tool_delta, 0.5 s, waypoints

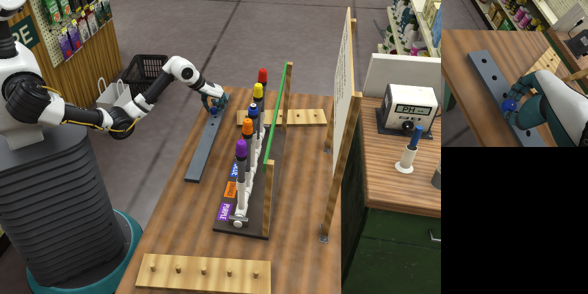R -57 865 1237, 0 100 0, 96 0 28, 26, tips 16 26 125, 24 68 125, 7 68 126, -10 40 66, -21 39 59. Base. Camera 906, -2 65 76, 100 3 0

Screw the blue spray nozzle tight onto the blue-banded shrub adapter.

R501500507500500500478t500514498i499493499m499492498r500500498l501500498 B500500500
